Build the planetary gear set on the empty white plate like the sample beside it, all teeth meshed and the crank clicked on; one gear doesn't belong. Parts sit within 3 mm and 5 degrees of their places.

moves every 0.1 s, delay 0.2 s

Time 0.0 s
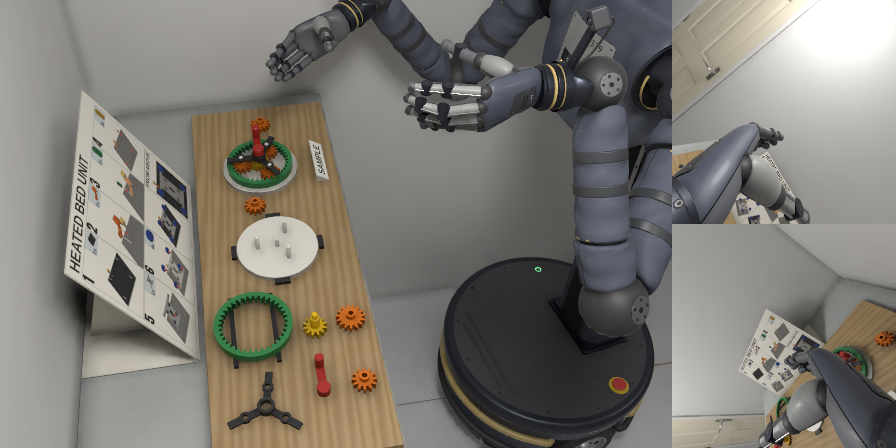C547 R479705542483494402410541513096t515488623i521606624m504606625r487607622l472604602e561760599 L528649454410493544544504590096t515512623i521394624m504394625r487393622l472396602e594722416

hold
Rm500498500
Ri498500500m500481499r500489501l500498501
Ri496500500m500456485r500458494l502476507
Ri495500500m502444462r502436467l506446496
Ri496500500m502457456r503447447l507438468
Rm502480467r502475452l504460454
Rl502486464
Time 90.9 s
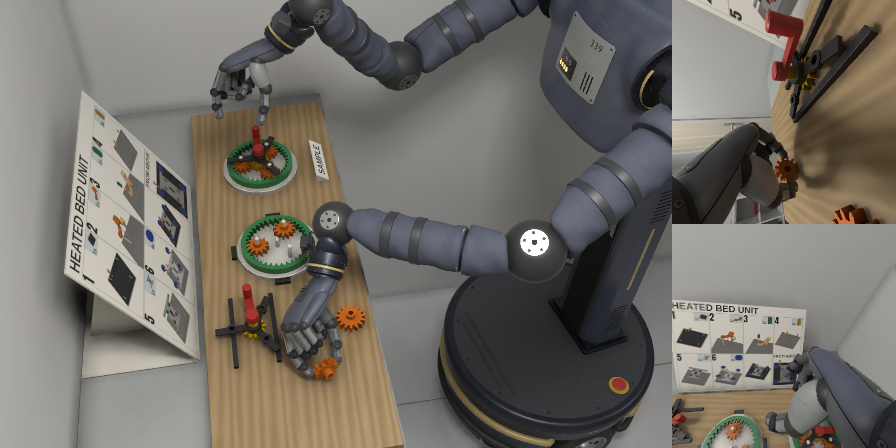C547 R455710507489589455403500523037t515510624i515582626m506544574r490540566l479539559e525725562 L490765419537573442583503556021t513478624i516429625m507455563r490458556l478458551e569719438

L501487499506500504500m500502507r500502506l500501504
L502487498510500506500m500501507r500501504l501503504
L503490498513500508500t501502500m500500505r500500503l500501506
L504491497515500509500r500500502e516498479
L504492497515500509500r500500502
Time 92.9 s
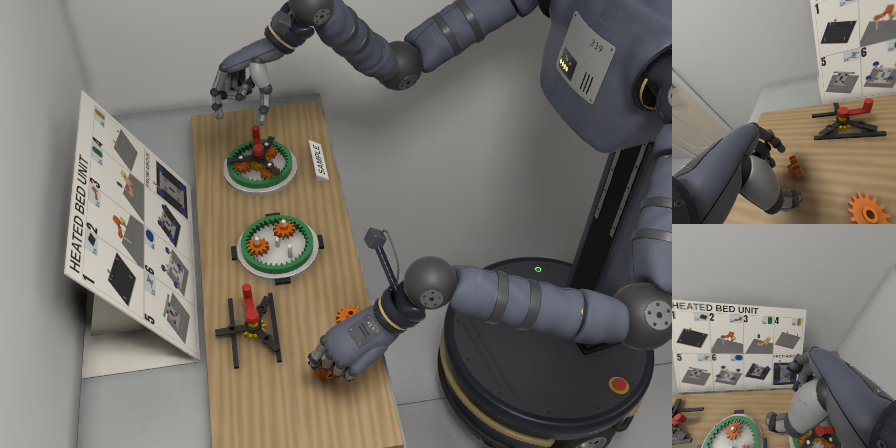C547 R455710507489589455403500523037t515510624i515582626m506544574r490540566l479539559e525725563 L496754416480594528583501556037t515489624i515417625m507457574r490460566l478461559e605725412

L504503497515500510500t500492499i500507499m500500498r500499498l501500499
L503504497515500509500t500500501i499500500m499500500r500500501l501500500
L502504498513500508500t500502500i500498500r500500501
L501503499510500506500l500500501
L501502500507500505500m500500501
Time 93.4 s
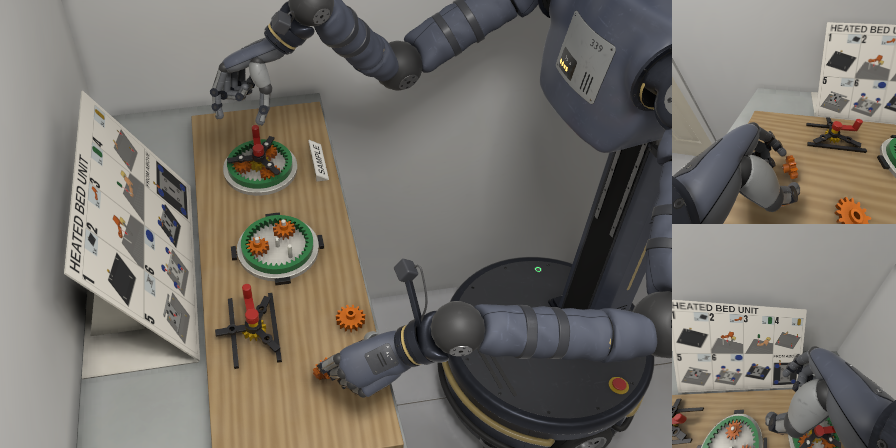C547 R455710507489589455403500523037t515510624i515582626m506544574r490540566l479539559e525725563 L498755415465577553583500556026t515482624i515425625m506457573r490460565l479461559e614730412

hold
hold
L500500500
hold
L499501500
L491505500501502500500
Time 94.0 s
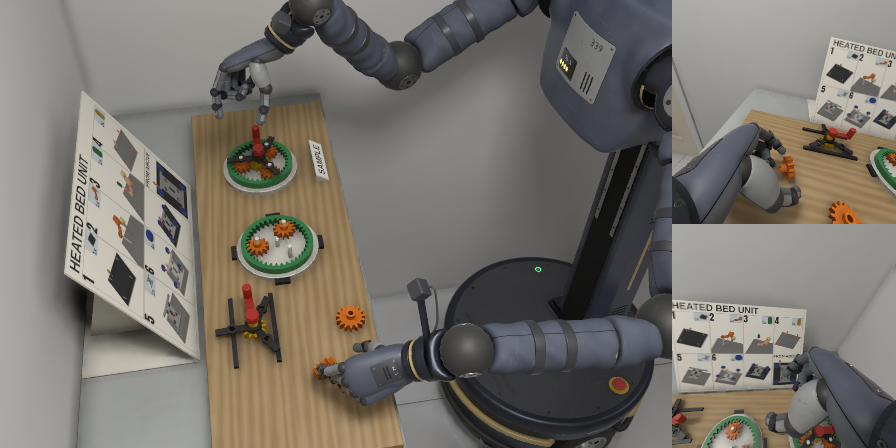C547 R455710507489589455403500523037t515510624i515582626m506544574r490540566l479539559e525725563 L498756415459568560583500556032t515486624i515421625m506457574r490460566l479461560e616732413

L484511500501503500500
L486515501500503500500
L492517501
L497515500
L500511500
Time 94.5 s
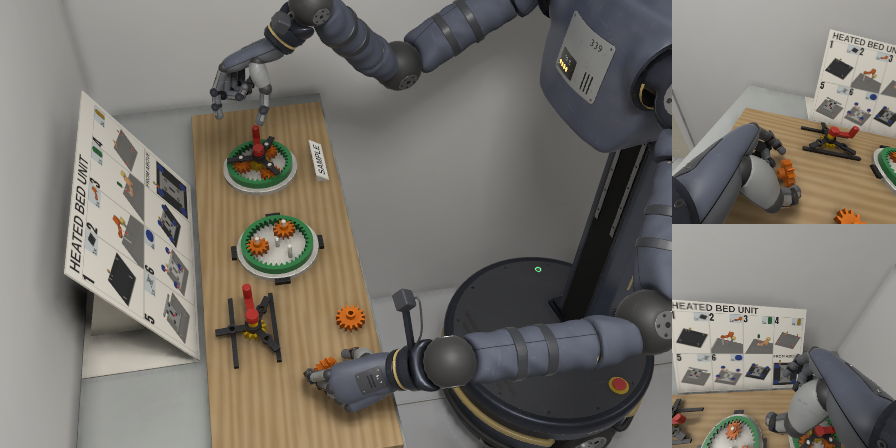C547 R454710507489589455403500523037t515510624i515582626m506544574r490540566l479539559e525725563 L493761415462568562585500552032t515486624i515421625m506457574r490460566l479461560e610733416

L501506499
hold
hold
Lt500495500i500504500
Li500505500
Lt500495500i500505500
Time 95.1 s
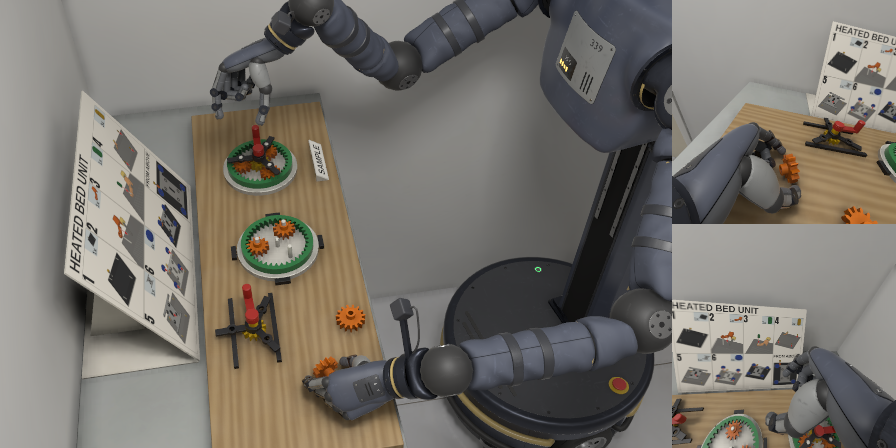C547 R455710507489589455403500523037t515510624i515582626m506544574r490540566l479539559e525725563 L492765415461568562585500553032t515486624i515421625m506457574r490460566l479461560e609735418

Lt500496500i500505500
Lt500496500i500505500
Li500505500
Lt500497500i500505500
Lt501500500i500501500
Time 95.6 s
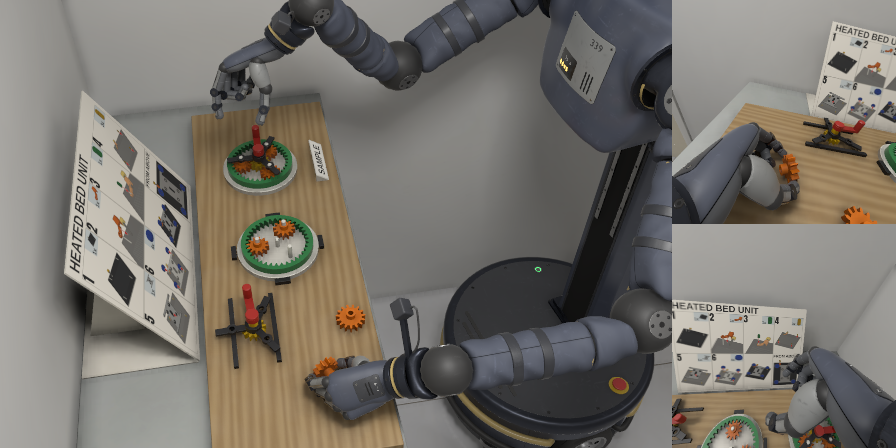C547 R455710507489589455403500523037t515510624i515582626m506544574r490540566l479539559e525725563 L492765415461568562585500553023t515480624i515427625m506457574r490460566l479461560e609735418

Lt500496499i500505499m500500499r500500499l500500499
Lt501491499i501509498m500500497r500500497l501500497
Li501510498
Lt500490498i501510498m500500497r500500497
Lt500491498i501508498m500500497r500500497l501500497
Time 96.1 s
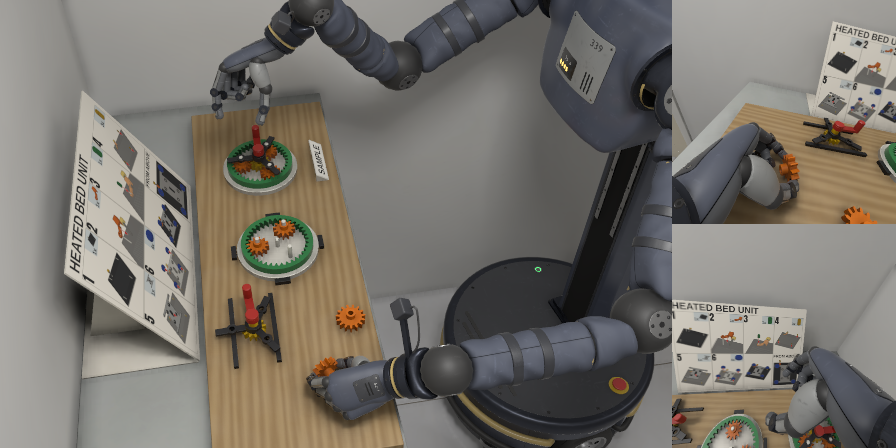C547 R455710507489589455403500523037t515510624i515582626m506544574r490540566l479539559e525725563 L492765415461568562585500553020t515478624i515430625m506457572r490460565l479461558e609735418

Lt500495499i500504499m500500497
Lm500500497r500500497
Li500505499m500500497r500499498l500499499
Lm500499498
hold
hold
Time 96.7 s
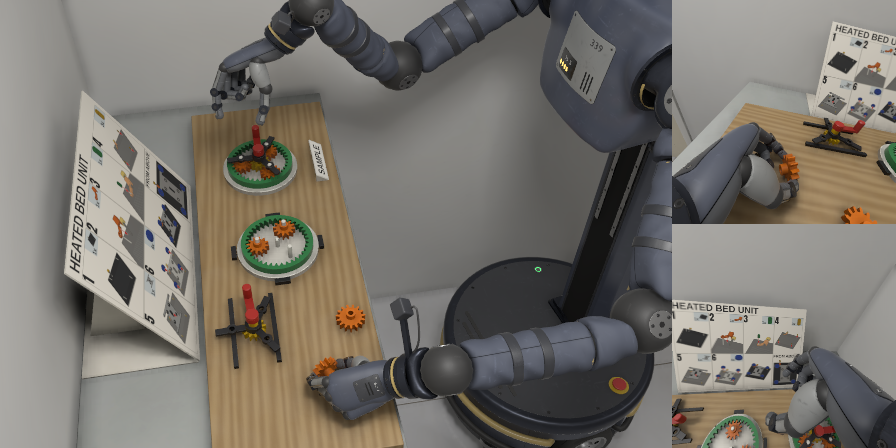C547 R455710507489589455403500523037t515510624i515582626m506544574r490540566l479539559e525725563 L492765415461568562585500553020t515478624i515430625m506457567r491460560l479460554e609735418

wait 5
Lt500494499i501506499r499499499l500499500
Lt500493499i501507499l500499499
L500499500m500500499
L500498500r500499498l500500499
Ll500500499
hold
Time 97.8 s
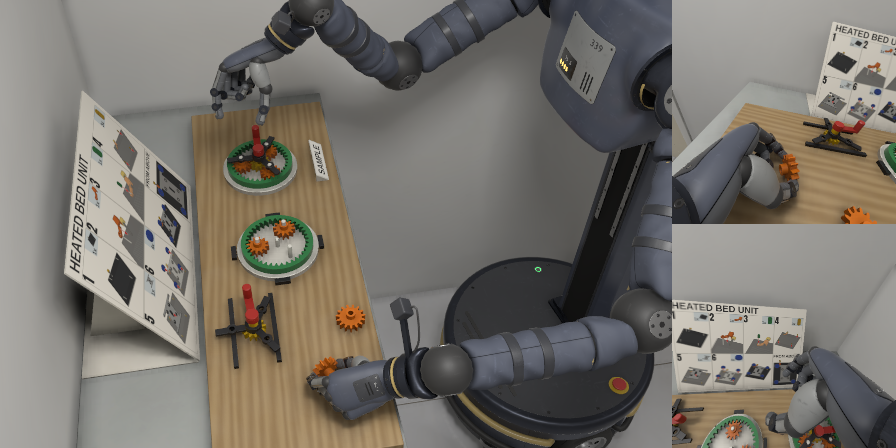C547 R455710507489589455403500523037t515510624i515582626m506544574r490540566l479539559e525725563 L492765415461568562585500553020t515478624i515430625m506456566r490459559l479459553e609735418

hold
L500496501498500498500
L500494501495500497500
L499493501491500495500
L499495502488500492500
L499495502486500491500
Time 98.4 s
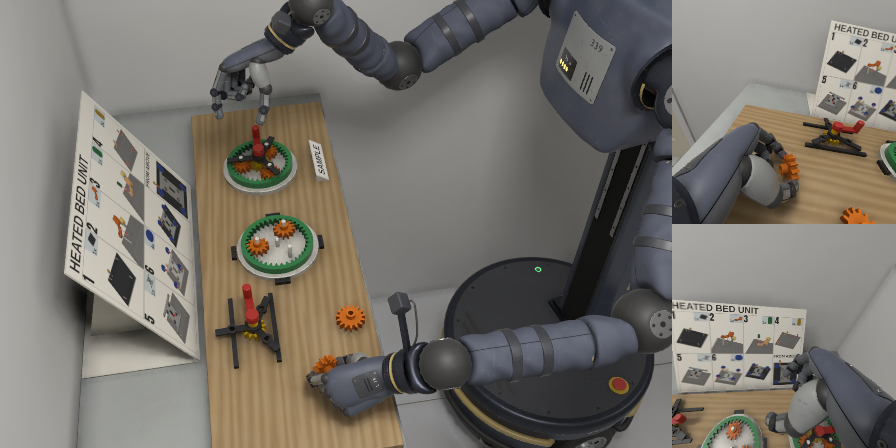C547 R455710507489589455403500523037t515510624i515582626m506544574r490540566l479539559e525725563 L492763415463571560585500553020t515478624i515430625m506456565r490458558l478459552e609734417

L498496503484500491500
L498496503484500490500
L498496503484500490500
L498496503484500490500
L498498503484500490500
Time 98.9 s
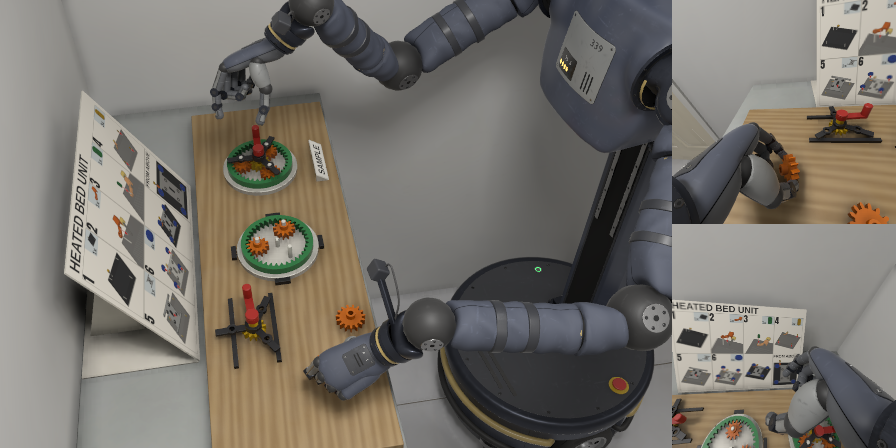C547 R455710507489589455403500523037t515510624i515582626m506544574r490540566l479539559e525725563 L492762415476589539585499553020t515478624i515430625m506456565r490458558l478459552e604728415

L498498503484500490500
L499499504484500490500
L498499504484500490500
L498500503484500490500
L498500503484500490500e481489507
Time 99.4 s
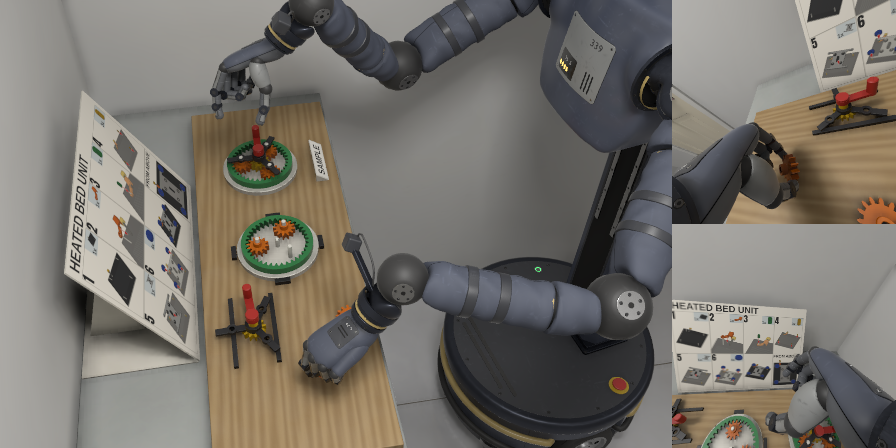C547 R455710507489589455403500523037t515510624i515582626m506544574r490540566l479539559e525725563 L492761415494599511585499553020t515478624i515430625m506456565r490458558l478459552e595724416

L498501503484500490500
L498501503484500490500
L498502504485501490500
L498502504485500490500
L499504503484500490500
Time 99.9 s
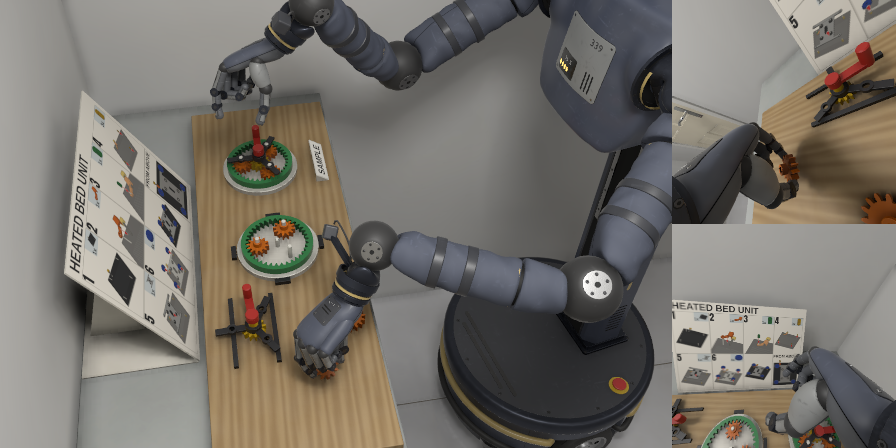C547 R455710507489589455403500523037t515510624i515582626m506544574r490540566l479539559e525725563 L491761416514597481584499554020t515478624i515430625m506456565r490458558l478459552e585719421

L499505503484500490500
L499505502484500491500
L498504502485500492500
L499505502487500492500
L499506502491500494500
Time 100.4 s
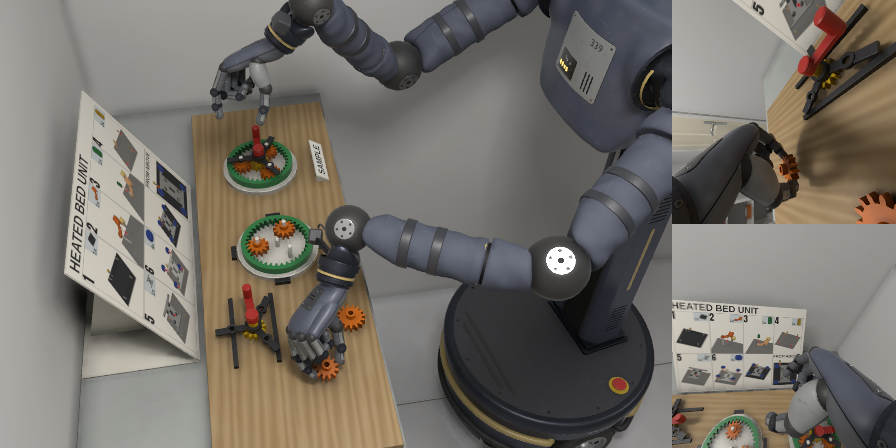C547 R455710507489589455403500523037t515510624i515582626m506544574r490540566l479539559e525725563 L491763416531584455584499554020t515478624i515430625m506456565r490458557l478459552e575718430

L500507501495501497500
L500505500
hold
hold
hold
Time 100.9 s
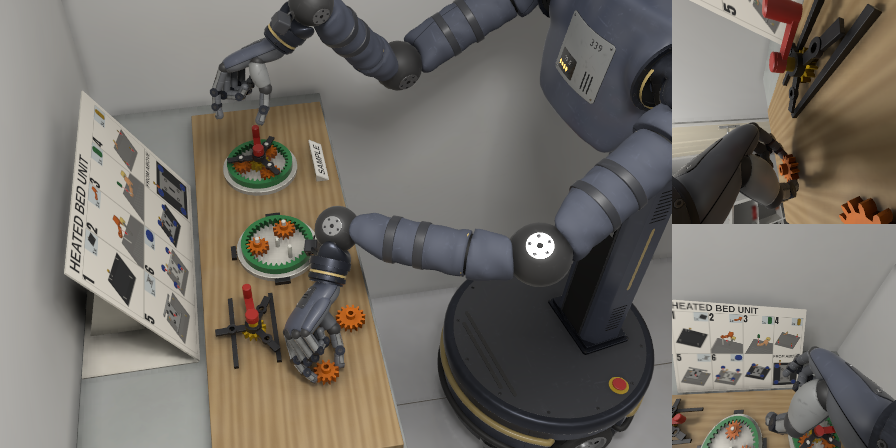C547 R454710507489589455403500523037t515510624i515582626m506544574r490540566l479539559e525725563 L491765416537573443584499554020t515478624i515430625m506456565r490458557l478459552e571718435

L501502501500499500500
L501504501
L500504501
L500503500
L500502500
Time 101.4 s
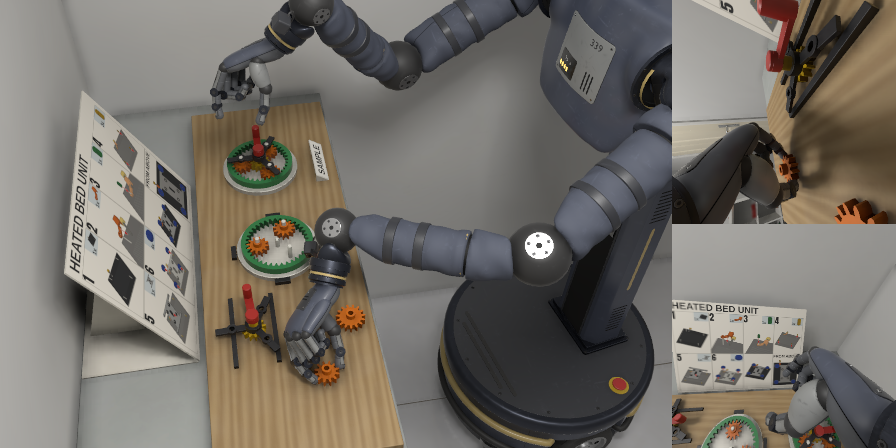C547 R455710507489589455403500523037t515510624i515582626m506544574r490540566l479539559e525725563 L491766417538573443584499554020t515478624i515430625m506456565r490458557l478459552e571719436

hold
hold
Lt501495499i501505499m500500499
Lt500498500i500502500m500500499
Lt500501500i500499500m500500501
Lt500502500i500498500m500500501
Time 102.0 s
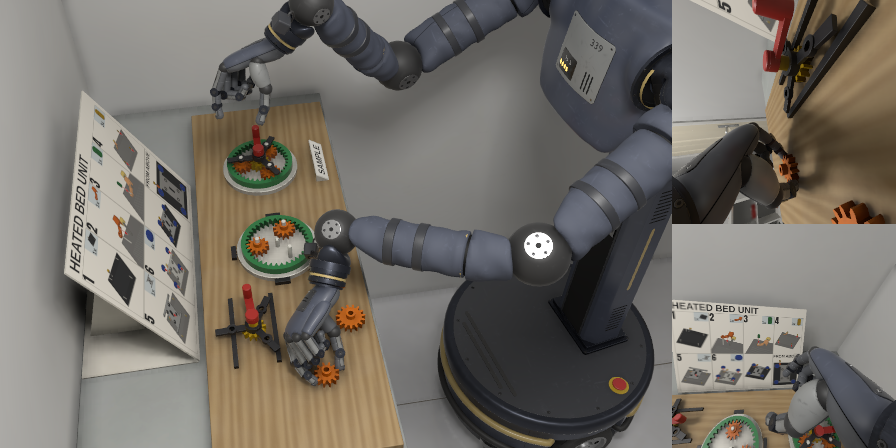C547 R455710507489589455403500523037t515510624i515582626m506544574r490540566l479539559e525725563 L491767417538573443584499554020t515478624i515430625m506456565r490458557l478459552e571719436

Lt500503500i500497500
Lt500504500i500496500
L500498500t500506500i500493500m500501504r500502503l500502502
L501490500502500501500m500500506r500503504l501502503
L501483500505500503500m500500506r500501506l501502503
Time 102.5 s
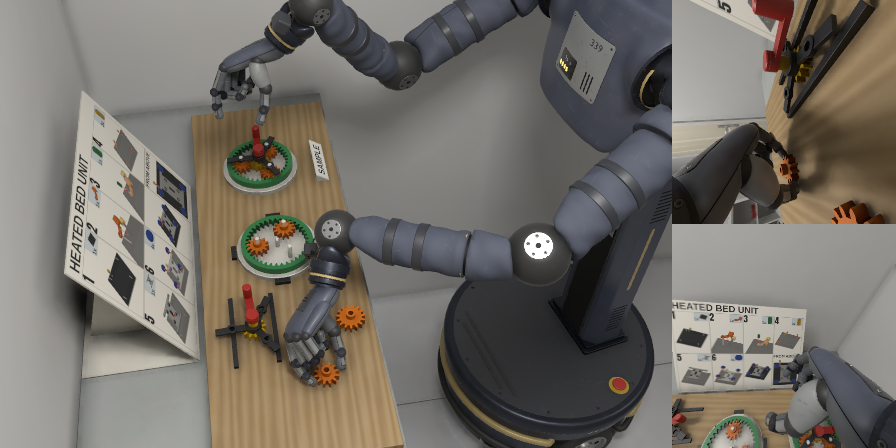C547 R455710507489589455403500523037t515510624i515582626m506544574r490540566l479539559e525725563 L491767417538573443584499554025t515481624i515427625m506456566r490458557l478459552e571719436

L501482499510500506500m500500505l500500505
L502486498514500509500r500499503l500500503
L503489497516499510500r500500502l500500503
L504491498516499510500r500500502e518499480
L505492499516500510500
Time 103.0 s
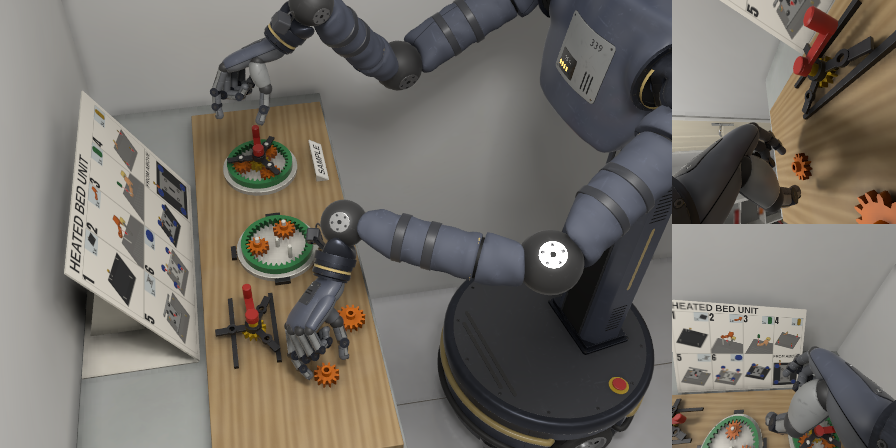C547 R455710507489589455403500523037t515510624i515582626m506544574r490540566l479539559e525725563 L491761417531583454584499554032t514486624i515421625m506457573r490459564l478461558e575718430

L504492499516500510500t501495500i500504500
L504493498516499510500i500505500
L505494498516499510500i500505500
L505495498516500510500t500496500i500504500
L505496499516500510500t500498500
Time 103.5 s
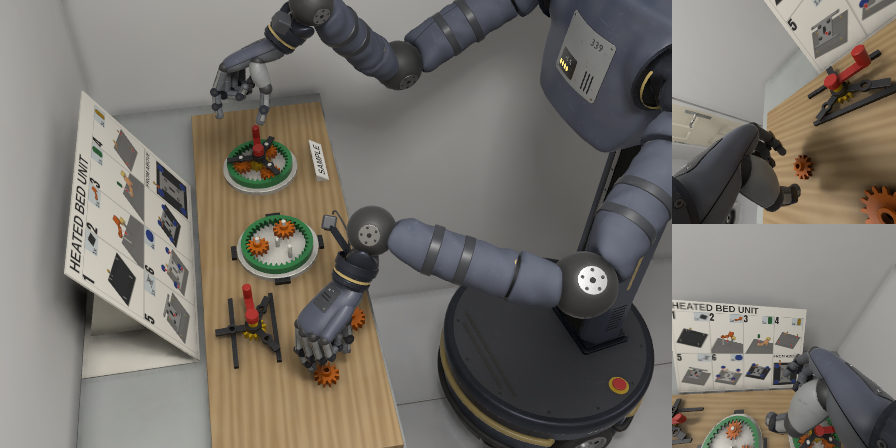C547 R455710507489589455403500523037t515510624i515582626m506544574r490540566l479539559e525725563 L493757417513597481584499554028t515483624i515424625m506457574r490460566l479461559e585719421

L505497499516500510500t500493499i501508499m500500499r500500499l500499499
L505498498516500510500t500499500i500502500m500500501r500500501l500500501
L504499498516499511500t500494499i500507499m500500499r500500499l500500499
L504501498516499510500t499502500i499497500m500500501r500500501l501500501
L503502499515500509500t500501500e520506494
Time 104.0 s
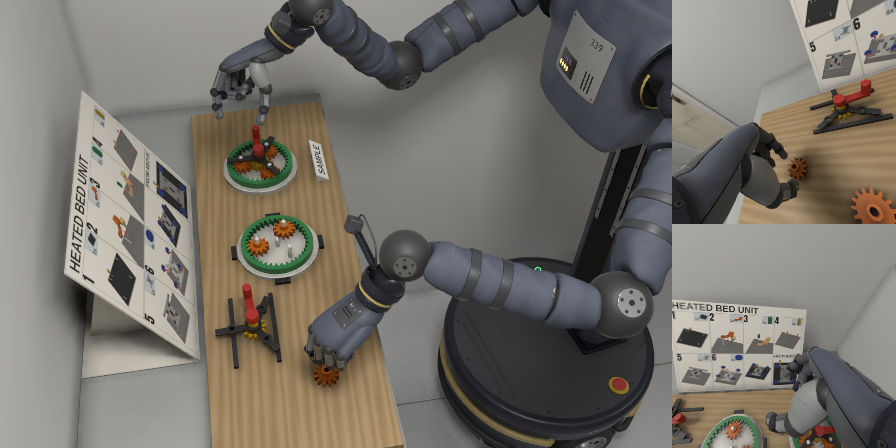C547 R455710507489589455403500523037t515510624i515582626m506544574r490540566l479539559e525725563 L494755417494599510584499554018t515477624i516431625m506457573r490459565l478461559e597723415

L502502498514500509500t500503501
L502502498511500507500
L502502499508500505500
hold
L500500500
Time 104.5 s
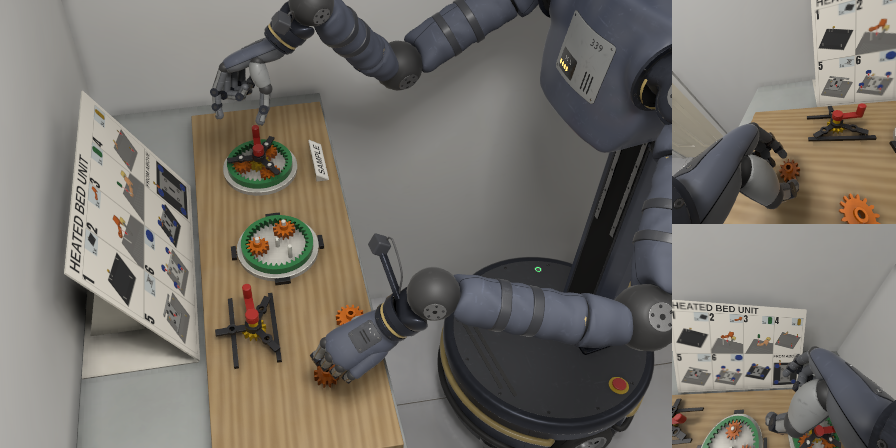C547 R455710507489589455403500523037t515510624i515582626m506544574r490540566l479539559e525725563 L495755417478591535584499555021t515479624i515428625m506457574r490459566l479461560e606726413

hold
hold
L495506497500499501500
L491513495500498501500
L491516496
L494515497t500494500i500503500
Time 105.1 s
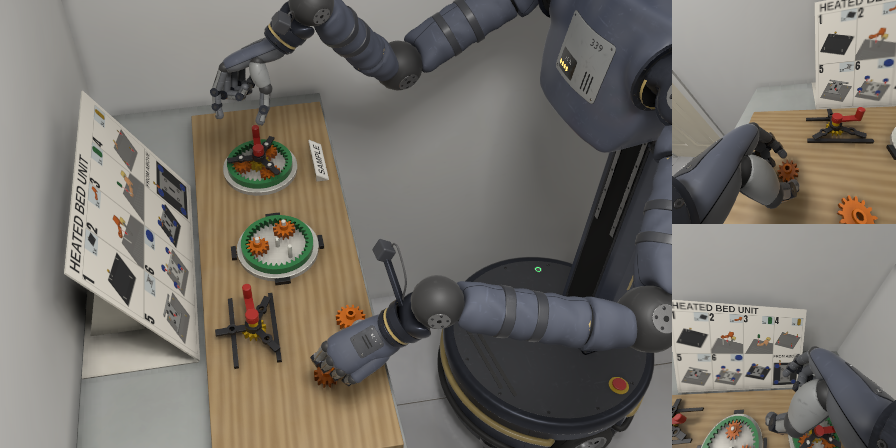C547 R455710507489589455403500523037t515510624i515582626m506544574r490540566l479539559e525725563 L495756417475589538583500555021t515479625i515428625m506457574r490459566l479461560e607727413

L498513498i500504500
L500511500t500494500
Lt500495500i500504500
L500502500t500495500i500504500
Lt500495500i500504500
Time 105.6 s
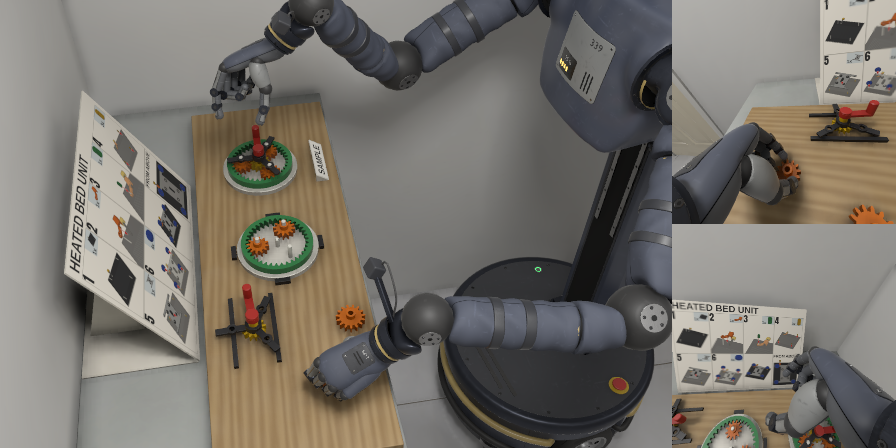C547 R455710507489589455403500523037t515510624i515582626m506544574r490540566l479539559e525725563 L492764415474589538583500556014t515473625i515431625m506457574r490459566l479461560e605730415

Lt500495500i500504500
Lt500495500i500504500
Lt499495500i500504500
Lt499495500i500505500
Lt500497499i500502499
